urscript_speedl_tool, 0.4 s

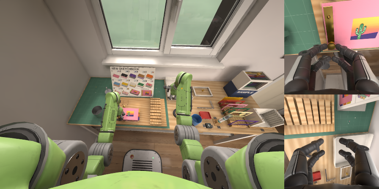R 237 646 459, -3 97 26, 5 -25 97, 39, tips 19 -28 147, 18 28 147, -18 28 147, -18 -28 147. L -196 763 299, -2 99 -14, 99 0 -16, 19, tips 18 17 148, 18 -18 147, -18 -8 144, -18 8 144. Base. Head 2 55. Camera 835, 0 82 58, 100 0 0

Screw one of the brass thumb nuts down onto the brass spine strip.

speedl(in_tool([0.000, 0.000, 0.000, 0.00, 0.00, 0.00]), a=5) # right
rq_move(175) # right
set_thumb([0.000, 0.000, 0.000]) # right
set_index([0.000, 0.000, 0.000]) # right
set_middle([0.000, 0.000, 0.000]) # right
set_ring([0.000, 0.000, 0.000]) # right
speedl(in_tool([0.001, -0.003, 0.002, 0.02, 0.00, 0.14]), a=5) # left
rq_move(202) # left
set_thumb([0.000, 0.010, -0.002]) # left
set_index([0.000, -0.009, -0.002]) # left
set_middle([0.000, -0.011, 0.000]) # left
set_ring([0.000, 0.012, 0.000]) # left
set_base([0.000, 0.000, 0.000])
set_head([0.00, 0.00])
